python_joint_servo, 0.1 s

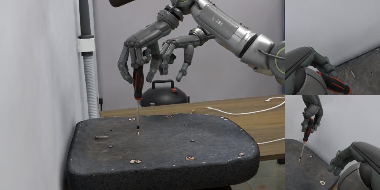R joints 48 12 81 48 -67 -18, 829 -82 374, 27 41 -87, 70 54 47, 44, tips 18 24 148, 28 86 149, 8 86 149, -12 48 79, -26 47 71. L joints 67 7 62 -11 -93 34, 892 181 416, 7 4 -100, -91 -41 -8, 35, tips 17 -29 148, 28 -81 149, 8 -82 149, -12 -50 70, -26 -48 63. Torso joints 480. Camera 677 1450 672, 16 -96 -23, -99 -15 -4
right.servo_j([0.834, 0.209, 1.411, 0.837, -1.177, -0.315])
right.gripper.move(0.044)
right.move_thumb(0.018, 0.024, 0.148)
right.move_index(0.028, 0.086, 0.149)
right.move_middle(0.008, 0.086, 0.149)
right.move_ring(-0.012, 0.048, 0.079)
right.move_little(-0.026, 0.047, 0.071)
left.servo_j([1.177, 0.120, 1.081, -0.195, -1.615, 0.591])
left.gripper.move(0.035)
left.move_thumb(0.017, -0.029, 0.148)
left.move_index(0.028, -0.081, 0.149)
left.move_middle(0.008, -0.082, 0.149)
left.move_ring(-0.012, -0.050, 0.070)
left.move_little(-0.026, -0.048, 0.063)
torso.move(0.480)

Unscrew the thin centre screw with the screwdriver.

right.move_middle(0.008, 0.087, 0.148)
right.move_ring(-0.012, 0.048, 0.078)
right.move_little(-0.025, 0.047, 0.071)
left.servo_j([1.164, 0.217, 1.074, 0.181, -1.469, 0.149])
left.gripper.move(0.034)
left.move_thumb(0.018, -0.030, 0.148)
left.move_index(0.028, -0.082, 0.149)
left.move_middle(0.008, -0.081, 0.149)
left.move_ring(-0.012, -0.048, 0.078)
left.move_little(-0.025, -0.047, 0.069)
